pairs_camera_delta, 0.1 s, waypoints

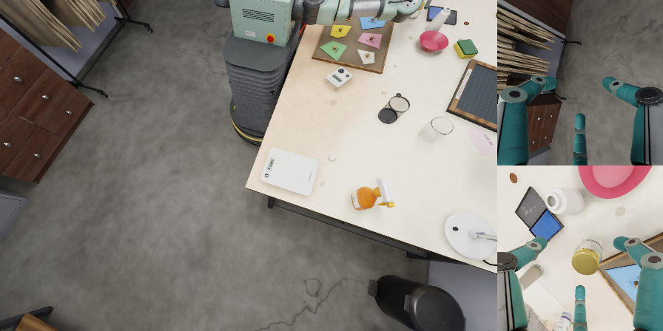R 881 -819 995, 31 21 93, -95 9 30, 104, tips 0 -60 147, 52 30 147, -52 30 147. L -338 -1171 1240, -55 -26 79, 83 -31 47, 73, tips 0 45 146, 39 -22 146, -39 -22 146. Base. Camera 1625, -8 -34 -94

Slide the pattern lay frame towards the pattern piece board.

R: position x=+47 y=+100 z=-51 rotation rx=-1.7 ry=+19.1 rz=+4.3 grip=+1 thumb thumb_x=+0 thumb_y=+0 thumb_z=+0 index index_x=+0 index_y=+0 index_z=+0 middle middle_x=+0 middle_y=+0 middle_z=+0 | L: position x=+0 y=+0 z=+0 rotation rx=+0.1 ry=-0.1 rz=-0.2 grip=+1 thumb thumb_x=+0 thumb_y=-1 thumb_z=+0 index index_x=+0 index_y=+0 index_z=+0 middle middle_x=+0 middle_y=+0 middle_z=+0 | base forward=+0 left=+0 turn_left=+0.0
